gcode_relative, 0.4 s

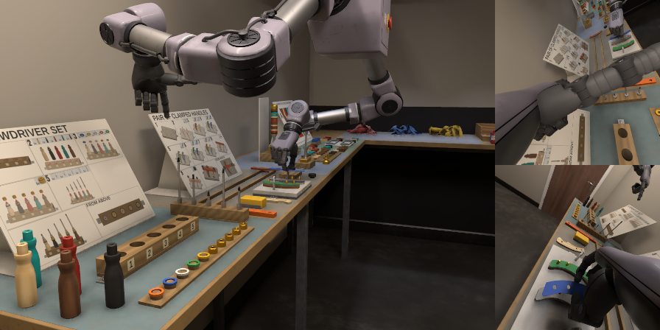R 231 -204 915, 0 1 -100, 24 97 1, 9, tips 14 28 109, 22 59 110, 5 44 63, -12 43 57, -28 40 51. L 390 329 1122, -9 15 -99, -49 85 17, 76, tips 122 -1 32, 30 -143 97, 5 -40 64, -11 -38 59, -27 -36 55. Base. Camera -178 1192 1196, 36 -91 -18, -93 -37 0

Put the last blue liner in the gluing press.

T1 G91 G1 X-0.5 Y0.3 Z-10.9 A-0.3 B-0.1 C-0.1 S0.0
